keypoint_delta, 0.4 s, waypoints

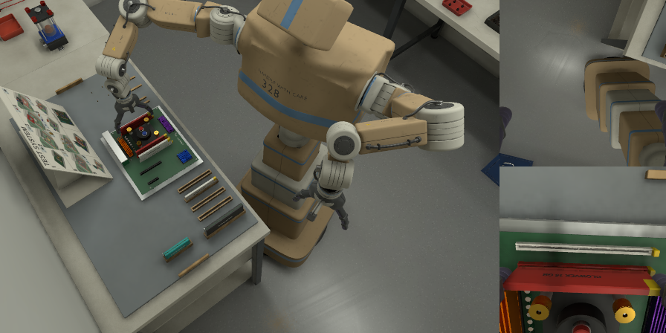R -449 1319 897, 0 100 0, 80 0 60, 126, tips 0 -73 146, 0 71 146. L 184 1028 407, 0 100 0, -84 0 54, 126, tips 0 75 146, 0 -74 147. Base. Camera 1388, 0 88 47, 100 0 0

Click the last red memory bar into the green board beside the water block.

R501506500511500508488500491t500551504i500421488 L500500500501500500501500500
